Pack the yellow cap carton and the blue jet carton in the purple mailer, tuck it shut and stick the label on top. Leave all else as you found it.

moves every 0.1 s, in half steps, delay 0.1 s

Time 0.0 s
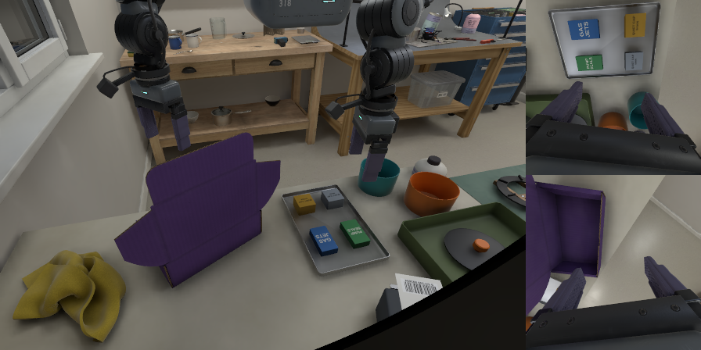C537 R440578389501600497417502556094e399472442 L548591381500600500499500600094e594494433

hold
L507500509
L521498523
L536496541
L548494556
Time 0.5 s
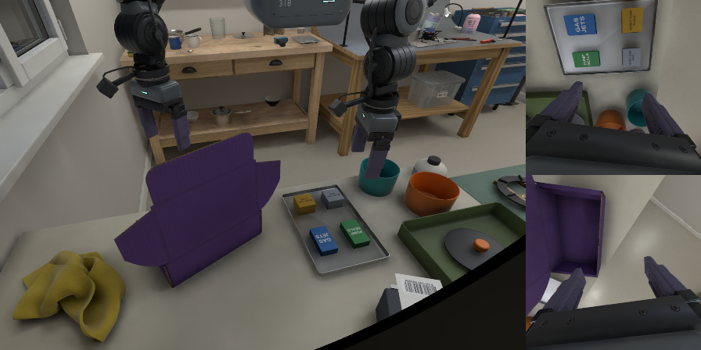C537 R440578389501600497417502556094e399472442 L551590385500600500499500600094e597493433

L555494565
L557496566
L557496566
L555494565
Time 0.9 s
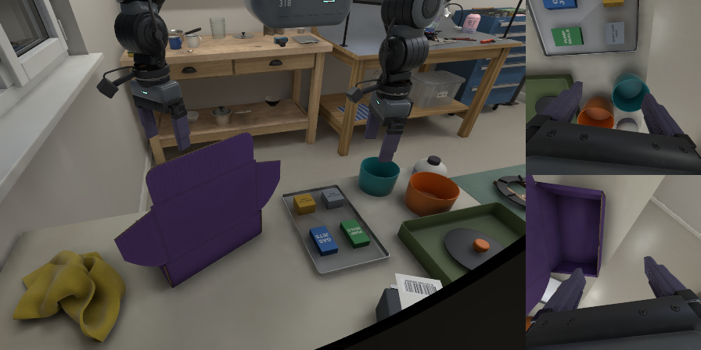C537 R440578389501600497417502556094e399473442 L561589397500600500499500600094e615491438

L546494555
L534498540
L520498522
hold
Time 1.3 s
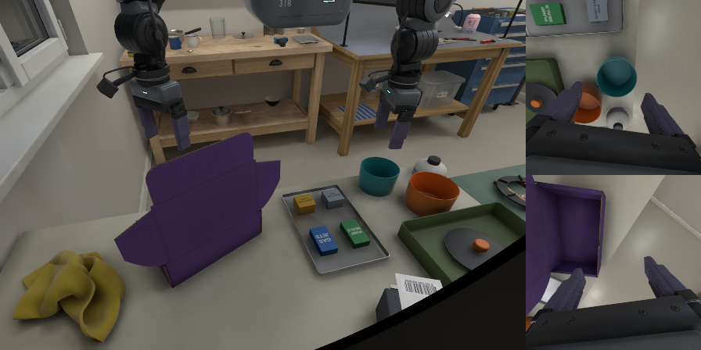C537 R440578389501600497417502556094e399473442 L572588410500600500499500600094e628489445

hold
L500502500
B500501495
L500500500 B500503482
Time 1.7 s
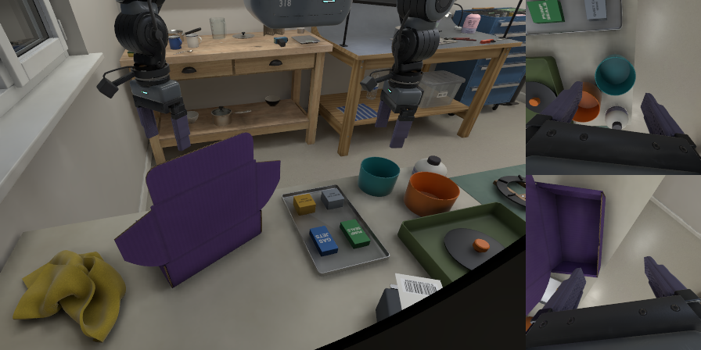C537 R440578389501600497418502556094e399472442 L572588410500600500499500600094e629489445

B501506464
B501508449
B502510439
B502511435
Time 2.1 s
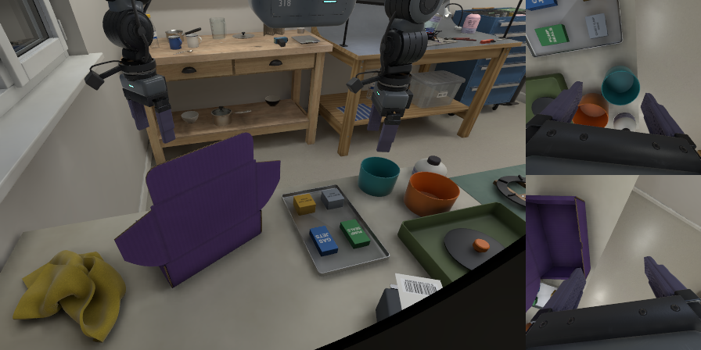C537 R428578401500600497425502566094e395472455 L562588405500600500511500599094e624489436

B502510438
B501509445
B501507458
B501504474
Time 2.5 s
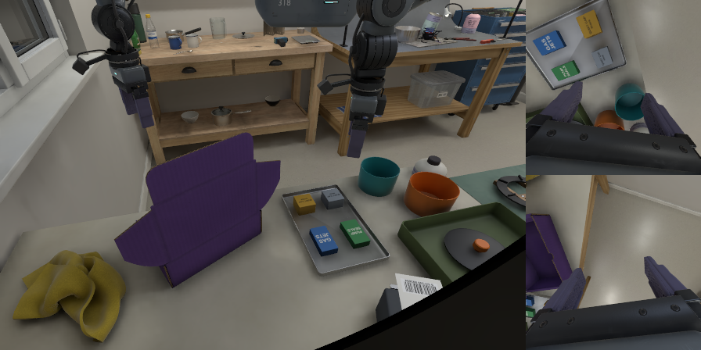C537 R414578419500600497438502578094e391473480 L546588400500600500529500596094e613489418

hold
hold
hold
hold
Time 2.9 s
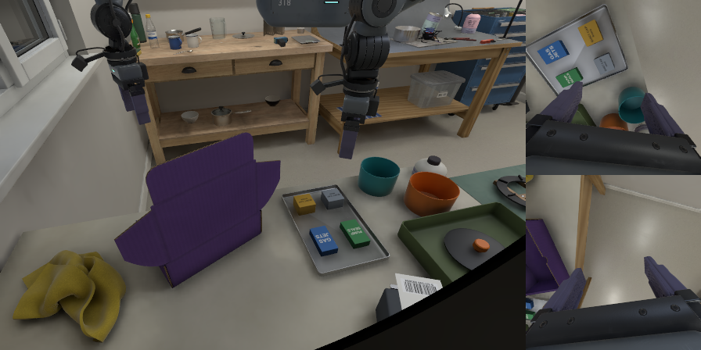C537 R412578422500600497440502580094e391473486 L544588399500600500532500595094e609489414

hold
R499500497494496500500
R498500493485490499497
R495500490478484496500
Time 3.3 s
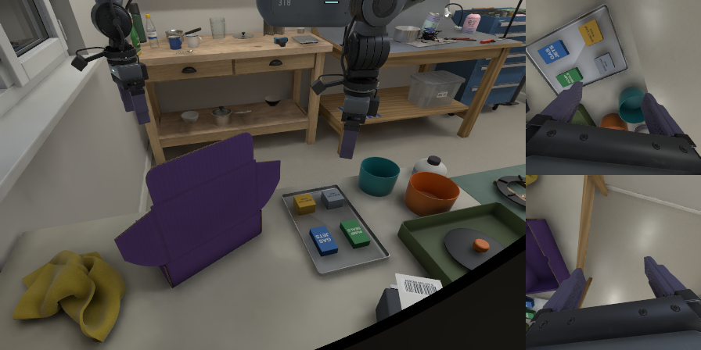C537 R412578422500600494438505579094e390473487 L544588399500600500532500595094e609489414

R494500487474480497495
R494500487471480498500
R501500485471480498500e474624582
R512502485471480498500e488666574
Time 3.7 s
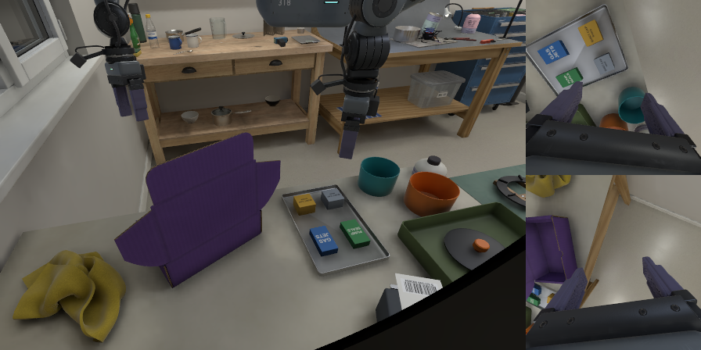C537 R411578419504596474428521566089e385485501 L544588399500600500532500595094e609489414

R516504485472482500496e507660558
R523506485473482503500e517624547
R537506481472482507500
R552510481471482509500
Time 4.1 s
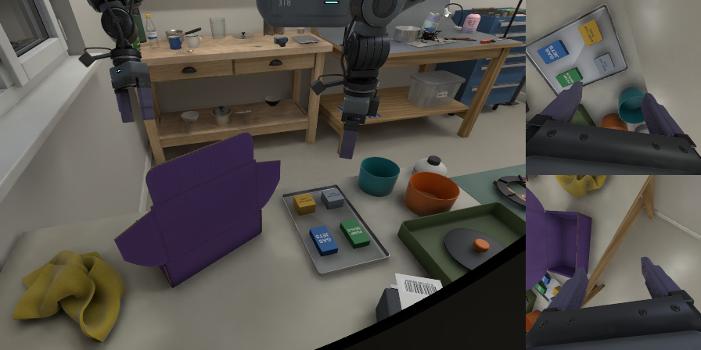C537 R415578415509589455419533549085e385517515 L544588399500600500532500595094e609489414

R564510477471482511496
R577514475472484511500
R589516473474484512500
R595518473478484513500e521556484
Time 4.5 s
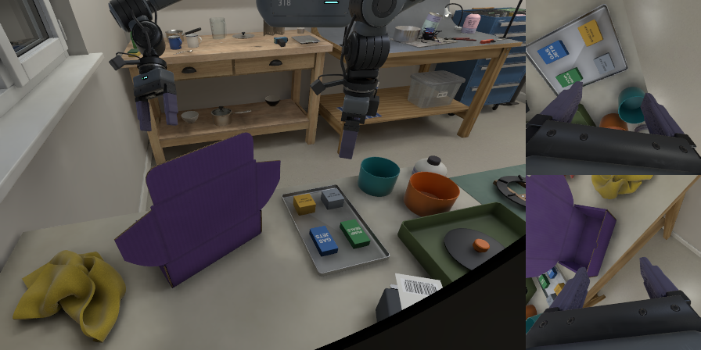C537 R431581410509579439411534531081e388529519 L544588399500600500532500595094e609489414

R596520476483484513496e532576476
R600522477485486512500
R599522479489486513500
R601524481491486512500
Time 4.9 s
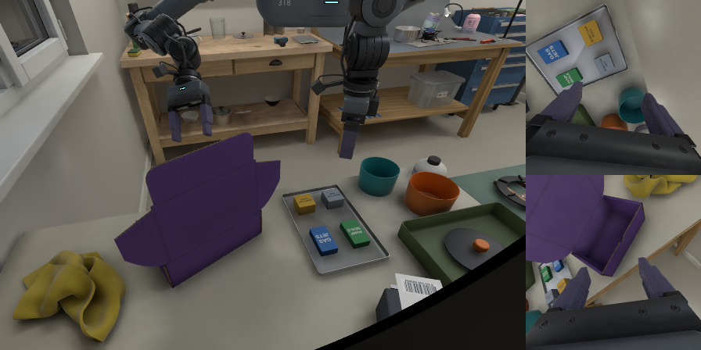C537 R449585406509572431406528518077e395544514 L544588399500600500532500595094e609489414

R599526481491486512497
R597530484491484512500
R597532486492484510500
R595534490494484511500
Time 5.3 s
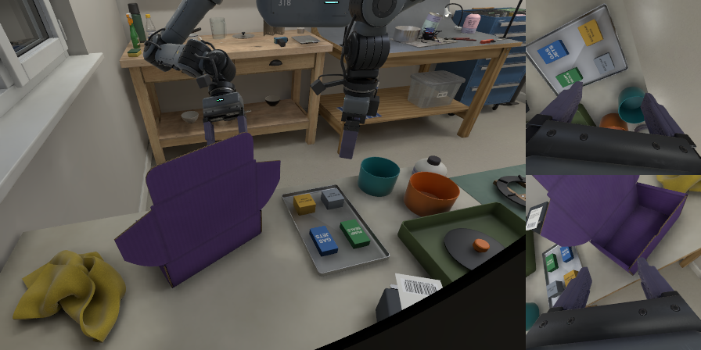C537 R474592401511568427402519503074e408560508 L544588399500600500532500595094e609489414

R595536490496484511497
R593538491496482511500
R593540491496482511500
R594540494498482512500e548522439
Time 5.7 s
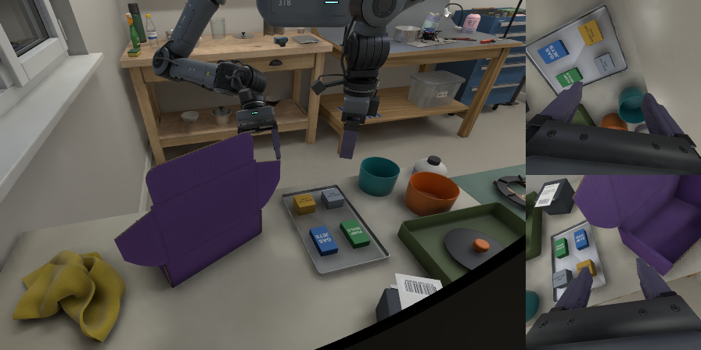C537 R493599399514567427401512492071e416567499 L544588399500600500532500595094e609489414

R596540495498482512500e555524441
R585546489497484509500e556520450
R572552484497486509497e555518460
R550550480e543514475
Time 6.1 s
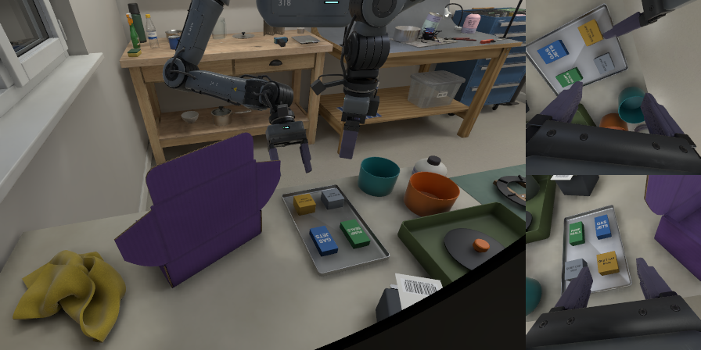C537 R514610397518567428403502478071e428572486 L544588399500600500532500595094e609489414

R527544480499496502500
R507526488
R499510496
hold
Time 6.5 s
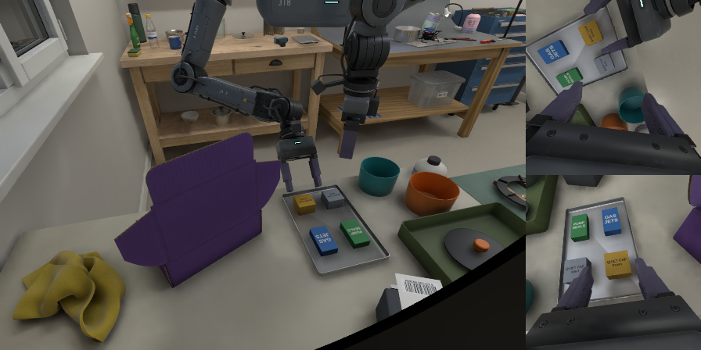C537 R520617394519567428403500475068e435574482 L544588399500600500532500595094e609489414

hold
hold
hold
R497516490
R494532481
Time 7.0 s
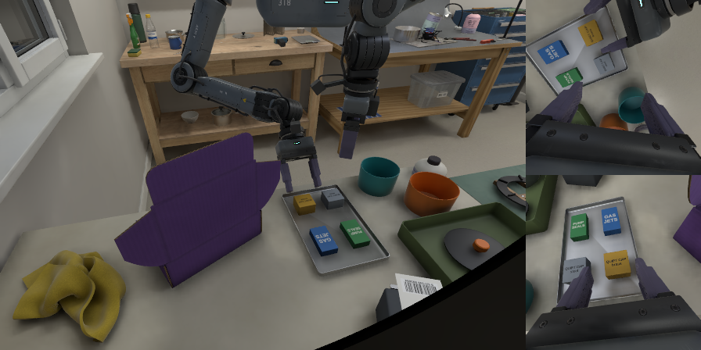C537 R520618393519567428403500475068e435574482 L544588399500600500532500595094e609489414

R497536480
R500532483
R503518491
R501506498
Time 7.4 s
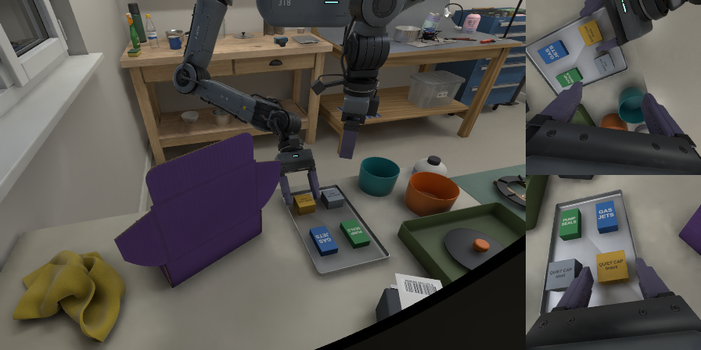C537 R519625389519567428403500475068e437575482 L544588399500600500532500595094e609489414

R500504500502500501460
R500504500502500501460
R500504500501500498460
hold
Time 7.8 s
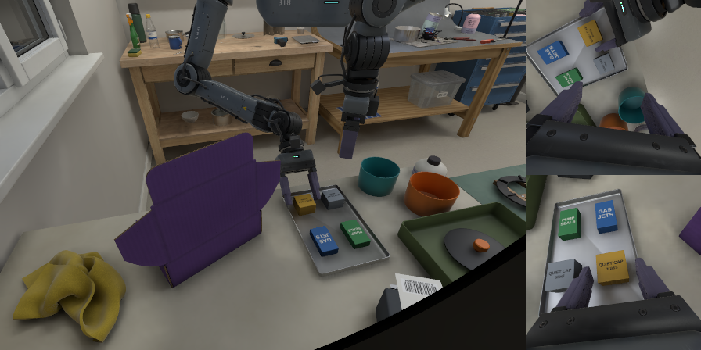C537 R519625389518567428403499475066e437575481 L544588399500600500532500595094e609489414

R501504503501500498460
R502504505502500501460
R502504505502500501490
R502504505501498498490
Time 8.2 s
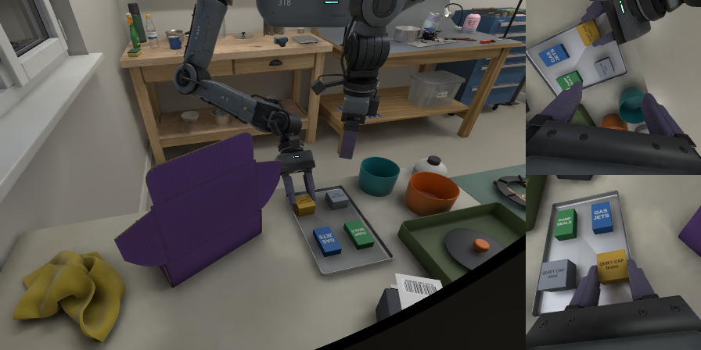C537 R519625389518567428403499476044e437575481 L544588399500600500532500595094e609489414

R502504505501498498490
R501504504502500501500
hold
hold
